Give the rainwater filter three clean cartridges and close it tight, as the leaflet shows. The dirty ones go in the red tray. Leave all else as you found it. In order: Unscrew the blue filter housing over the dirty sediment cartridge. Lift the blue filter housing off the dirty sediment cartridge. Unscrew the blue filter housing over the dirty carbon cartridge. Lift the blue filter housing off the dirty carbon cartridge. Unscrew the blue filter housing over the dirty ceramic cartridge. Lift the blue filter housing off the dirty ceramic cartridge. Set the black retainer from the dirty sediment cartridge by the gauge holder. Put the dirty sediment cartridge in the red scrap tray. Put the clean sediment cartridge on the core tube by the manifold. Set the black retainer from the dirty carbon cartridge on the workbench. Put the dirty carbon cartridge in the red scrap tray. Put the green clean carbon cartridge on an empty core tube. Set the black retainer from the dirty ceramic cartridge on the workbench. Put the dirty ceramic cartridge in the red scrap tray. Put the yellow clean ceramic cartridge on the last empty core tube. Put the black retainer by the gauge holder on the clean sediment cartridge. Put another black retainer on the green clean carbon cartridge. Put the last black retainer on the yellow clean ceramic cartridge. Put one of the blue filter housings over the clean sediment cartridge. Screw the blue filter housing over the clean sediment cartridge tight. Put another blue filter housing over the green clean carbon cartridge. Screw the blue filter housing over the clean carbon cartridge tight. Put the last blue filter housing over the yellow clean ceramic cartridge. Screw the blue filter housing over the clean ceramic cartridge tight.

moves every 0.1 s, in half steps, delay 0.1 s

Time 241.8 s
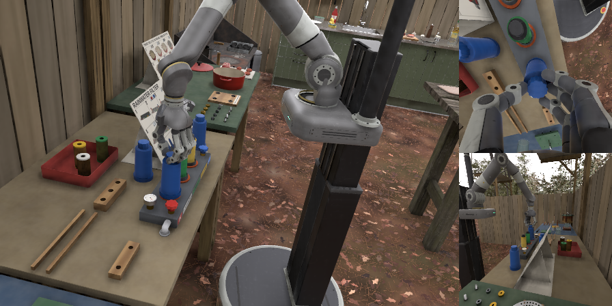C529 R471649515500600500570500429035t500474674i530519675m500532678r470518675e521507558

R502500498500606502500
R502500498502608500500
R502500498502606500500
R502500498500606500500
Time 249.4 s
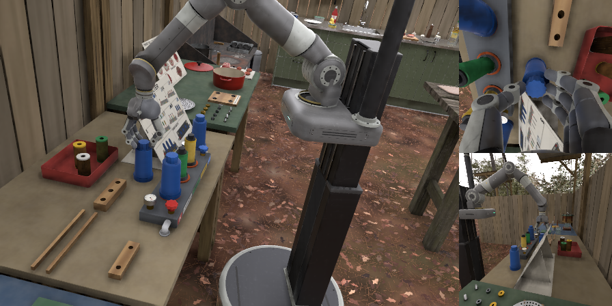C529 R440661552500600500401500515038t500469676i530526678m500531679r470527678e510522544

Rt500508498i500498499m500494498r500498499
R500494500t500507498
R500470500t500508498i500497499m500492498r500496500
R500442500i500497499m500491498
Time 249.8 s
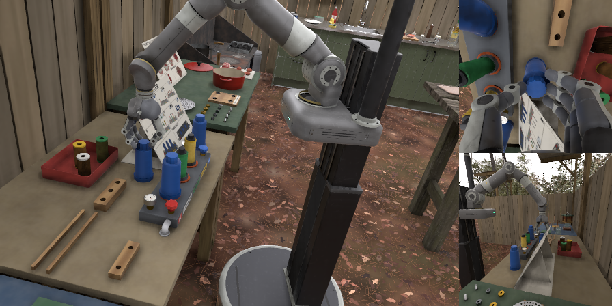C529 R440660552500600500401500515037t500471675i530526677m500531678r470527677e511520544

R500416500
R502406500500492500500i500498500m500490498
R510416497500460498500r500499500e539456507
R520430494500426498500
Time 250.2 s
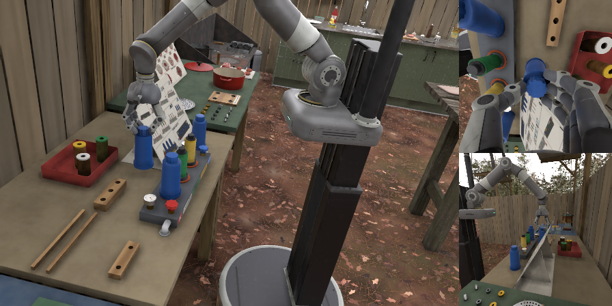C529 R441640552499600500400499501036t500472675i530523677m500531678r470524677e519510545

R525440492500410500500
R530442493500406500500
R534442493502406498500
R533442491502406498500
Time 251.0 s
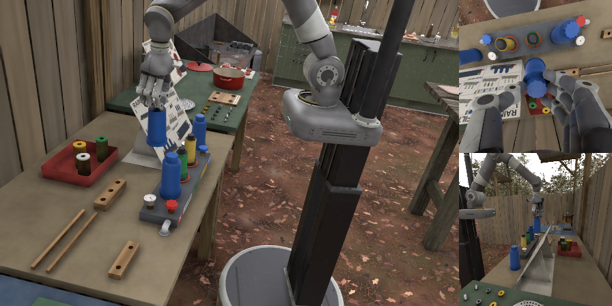C529 R455616548499600500479500402036t500472675i530522677m500531679r470523677e540493556

R555466485500408498500
R557474485500406500500
R557492485500408500500
R555510485500414498500
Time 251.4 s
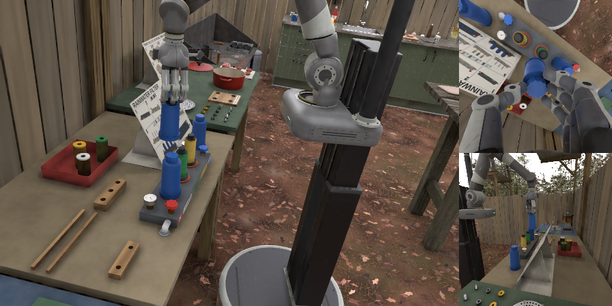C529 R467610545499600500549500413036t500472675i530522677m500531679r470523677e552487558

R541520488500430498500
R527520492500448498500
R516512497500472498500
R506504499500492500500
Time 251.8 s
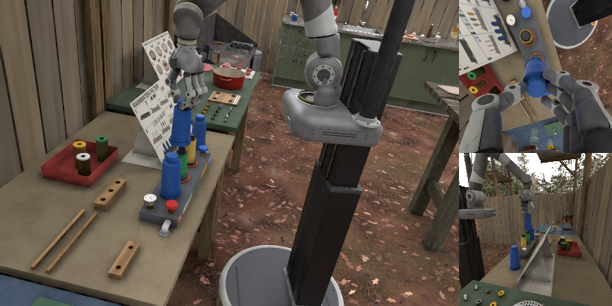C529 R476614543500600500585500447036t500472675i530522677m500531679r470523677e554486559

hold
R500498500
R500500500500500500500i500499500m500489497
R502512496500494500500
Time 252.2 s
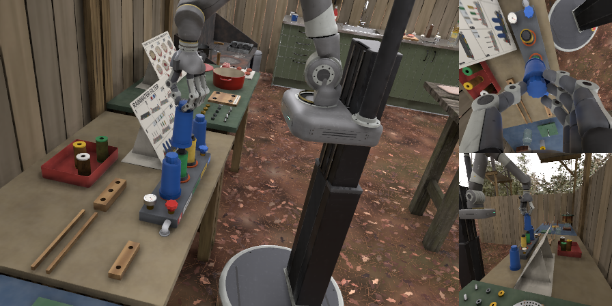C529 R476614543500600500585500448036t500472675i530522677m500531679r470523677e554486559

R505524493500488500500
R504538496500482500500
R500550498500478500500
R500554500500476500500
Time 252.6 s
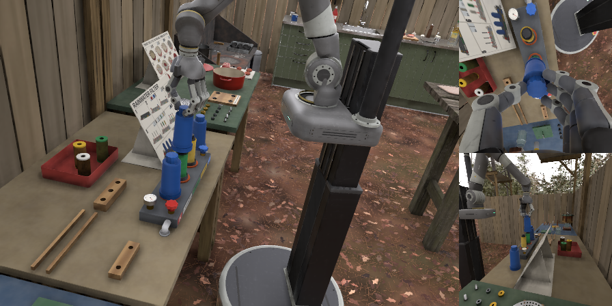C529 R477621542500600500591500458036t500472675i530522677m500531678r470523677e549488560

R500554500500476500500
R500556500500480500500
R500558500500482502500
R500558500500490502500
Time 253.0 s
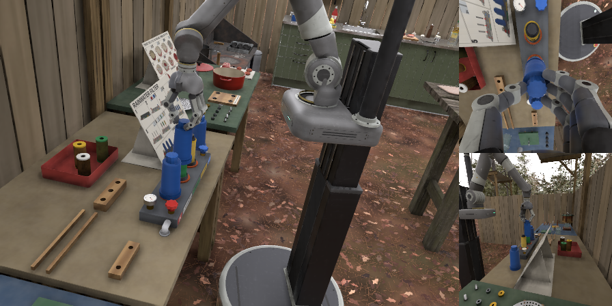C529 R477634542501600500596499474036t500472675i530522677m500531678r470523677e540493562

R502556502e463522493
R502542500e471518492
R500528500e482514496
R500520500
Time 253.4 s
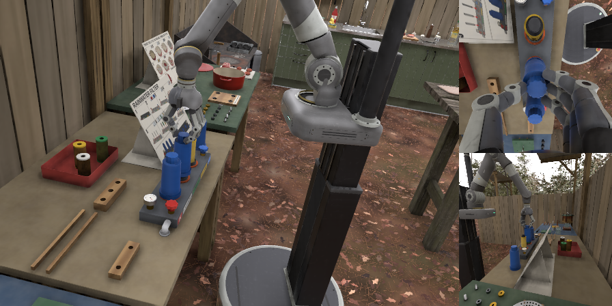C529 R477645542500600500597500476036t500472675i530521677m500531678r470523677e533498561

R502516502
R498508504
R498502504t500509498r500499500
hold
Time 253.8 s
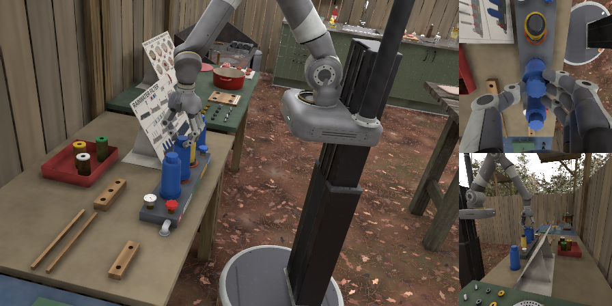C529 R476648542500600500597500476036t500471675i530521677m500530678r470523677e532499561

hold
R500500504500546500500
R500502504500592500500
R502502502500606500500
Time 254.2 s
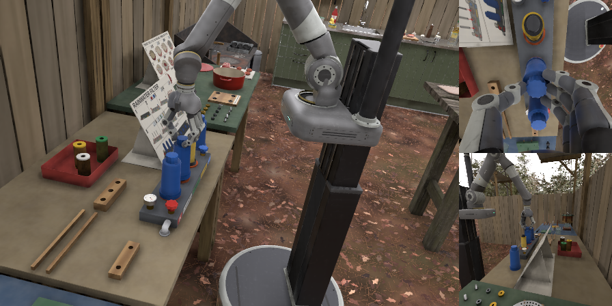C529 R476648543500600500588500453036t500471675i530521677m500531678r470522677e532498558

R502500502500608500500
R502502502500608500500
R502502502500608500500
R504502500500606500500e504500455
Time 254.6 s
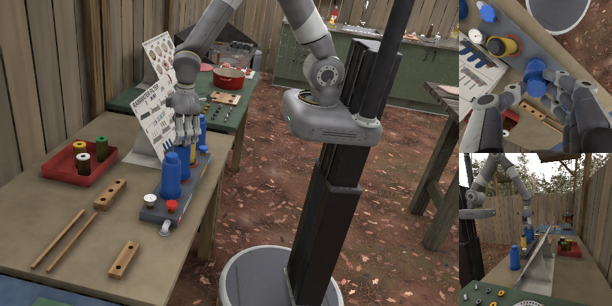C529 R476648543500600500514500401036t500471675i530521677m500531678r470522677e533498551

R504502500500606500500
R504502500500606500500
R502502498500606500500
R502502498500606498500
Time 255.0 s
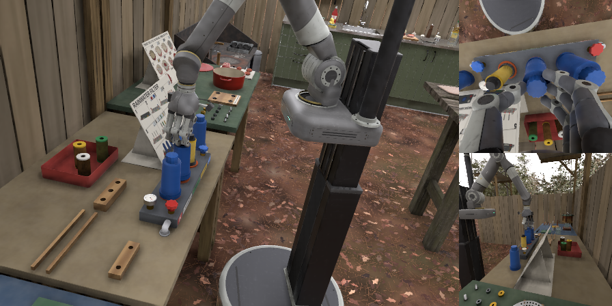C529 R477648543499600500437500423036t500471675i530521677m500531678r470522677e534498542

R502502498500606498500
R502502498500606500500
R502502496500606500500
R500502496500606500500e503512448
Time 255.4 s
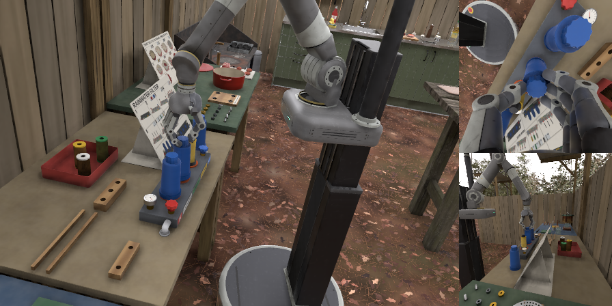C529 R477648543500600500401500485036t500472675i530521677m500531678r470522677e535499534

R500502496502606500500
R498502496502606500500
R498502498500606500500
R498502498500606500500
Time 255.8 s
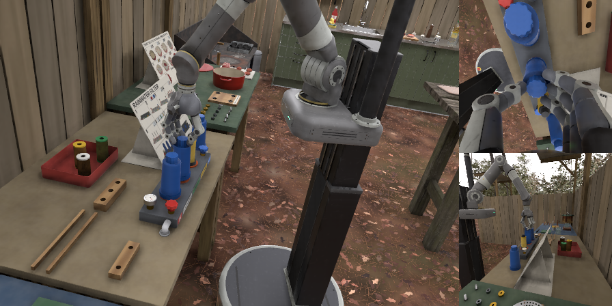C529 R477648542500600500422500563036t500471675i530521677m500531678r470522677e536502522

R498502498500606500500
R496502498500606500500
R496502500500606500500
R496502500500606500500
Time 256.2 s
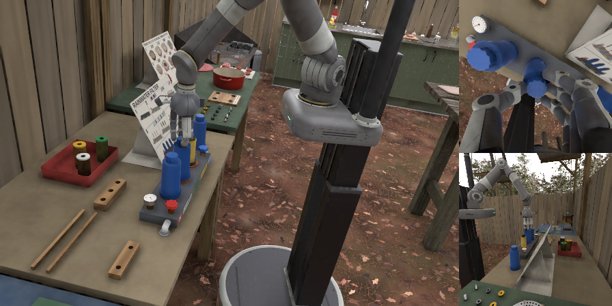C529 R477648542500600500505500600036t500471675i530521677m500531678r470522677e537507511

R496502500502606500500
R496502502502606500500e507542439
R498502502500606502500
R498502502500606502500
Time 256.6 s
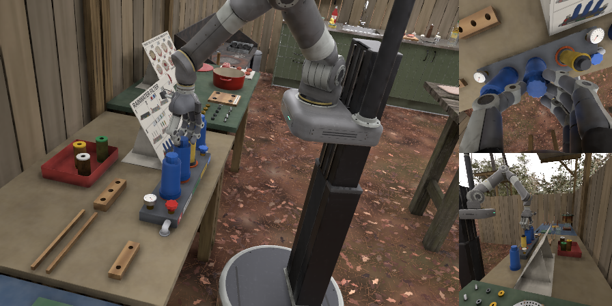C529 R476648542500600500570500571036t500472675i530521677m500531678r470522677e539516499

R498502504500606500500
R498502504500606500500
R500502504500606500500
R500502504500606500500
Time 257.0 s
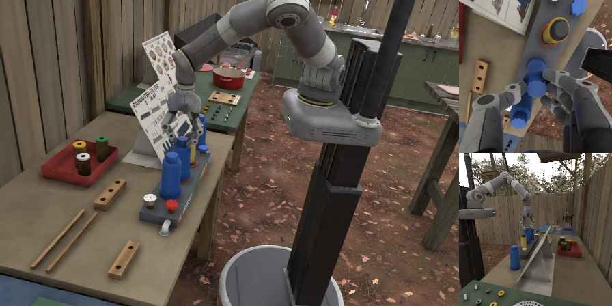C529 R476648542500600500600500496036t500472675i530521677m500531678r470522677e540527488

R500502504500598500500
R500502502500560500500
R502502502500520500500
hold
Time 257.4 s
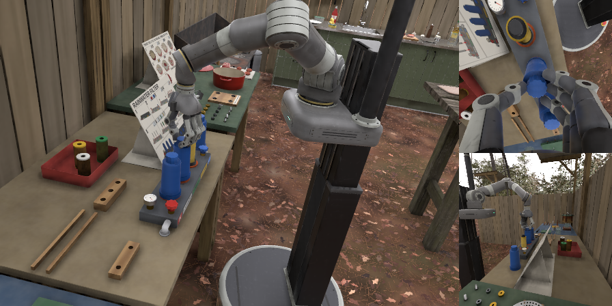C529 R476648543500600500581500442036t500472675i530521677m500531678r470522677e540534483

hold
Rt500505499m500491498
R500502502500500498500t500502500m500497500
Rt500499500i500501500m500501500r500501500
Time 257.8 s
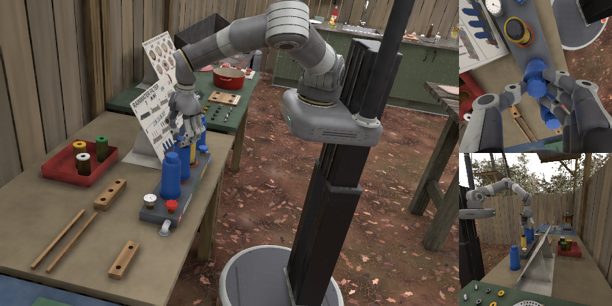C529 R476648543500600500581500442037t500471676i530521677m500531678r470522677e540534483

R500502500500492500500t500498500i500502500m500502500r500503500
R502502500500454500500t500496500i500504500m500503500r500504500
R500500500500412500500t500496500i500505500m500504500r500505500
R500498498500396500500t500489500i500514501m500509500r500513501
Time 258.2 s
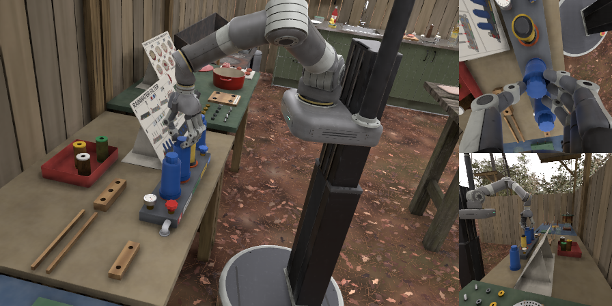C529 R476649543500600500596500474043t500468676i530525677m500534678r470526677e539529487

R500498498500394500500t500491500i500513501m500506500e498452540
R500500498500394500500m500502500r500510501
R500500498500394500500i500505501
R502498498500394500500t500499500
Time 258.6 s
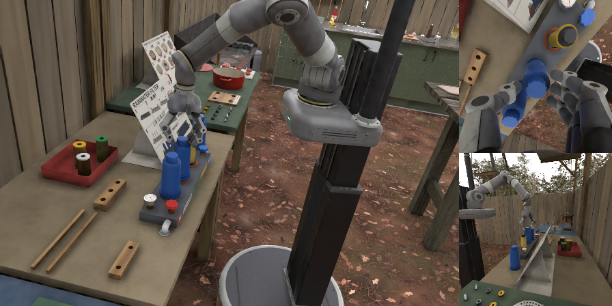C529 R476649542500600500584500554056t500460676i530537678m500539678r470537678e538518497

R502498500500394500500
R502498500500394500500i500501500
R502500500500394500500
R502500500500394500500
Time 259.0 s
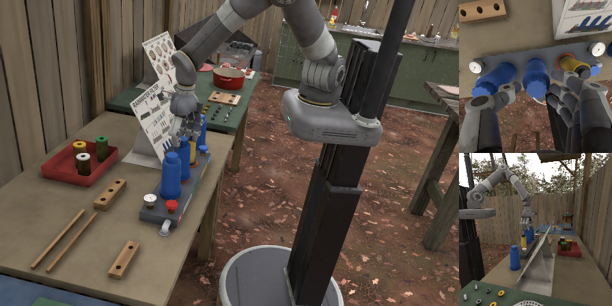C529 R476649542500600501516499599056t500459676i530538678m500539678r470538678e537509509

R502498500500394498500
R502498500500394498500e494478547
R502500502498396500500
R502500502498396500500
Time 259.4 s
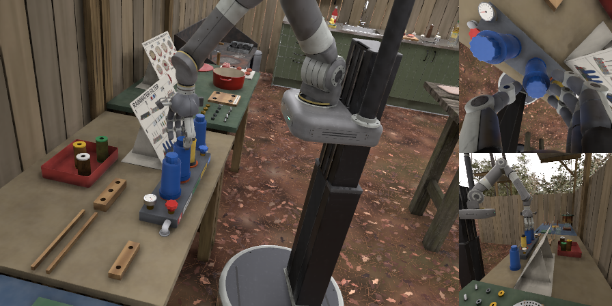C529 R477649542500600500431500572056t500459676i530539678m500539678r470538678e536503521

R502498504500394500500
R500498502500394500500
R500500500500394498500
R500500502500394498500
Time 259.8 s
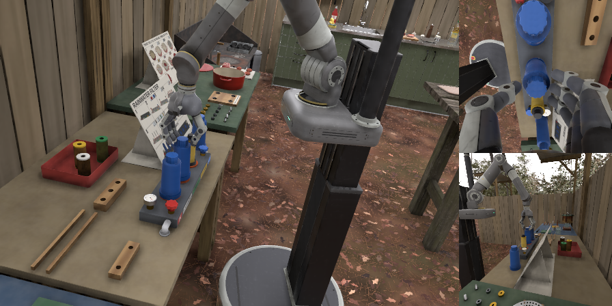C529 R477648542500600500400500507056t500459676i530539678m500539678r470538678e535500531

R500500504500394500500e495492537
R500498504500396500500
R500500500500394500500
R498500500500394500500
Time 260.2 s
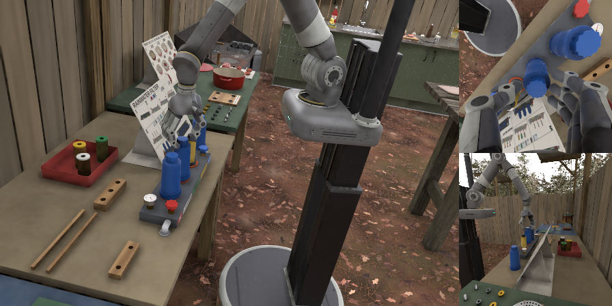C529 R477648543500600500428500431056t500459676i530539678m500539678r470538678e534498540

R498500502500396500500
R498498502500394500500
R498500500500394498500
R498500500500396498500e495502531
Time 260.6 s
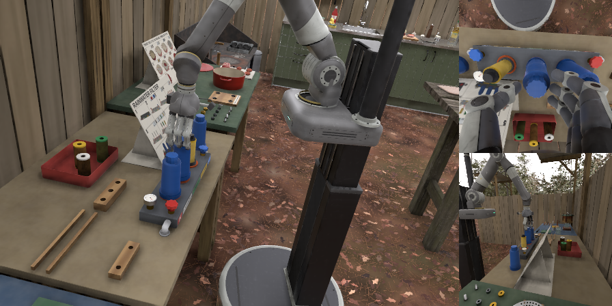C529 R477648543500600500503500400056t500459676i530539678m500539678r470538678e533498549

R498500500500396500500
R500500498500394500500
R500500500500394500500
R498500500498394500500
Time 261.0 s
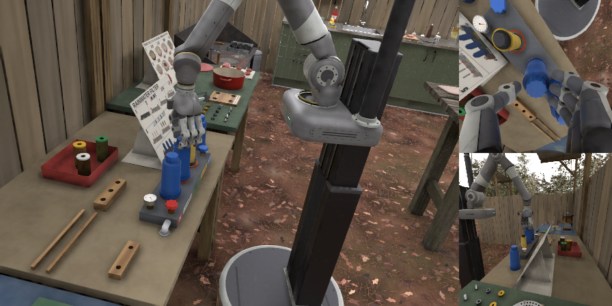C529 R476648543500600501576501435056t500459676i530539678m500539678r470538678e532498557

R498500498500402498500
R500498498500440500500
R500500498
hold
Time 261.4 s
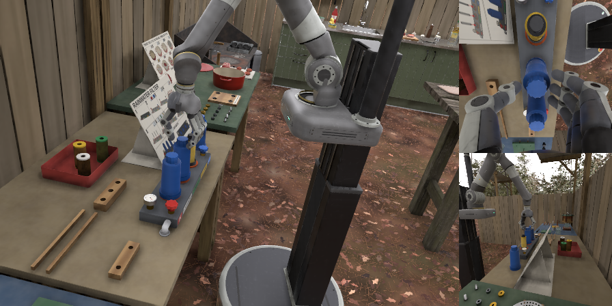C529 R476648543500600500597500477056t500459676i530539678m500539678r470538678e531499562

hold
R500500500500500500500t500504500i500496500m500495500r500496500
Rt500512500i500488500m500488500r500488500
Rt500512500i500488500m500488500r500488500
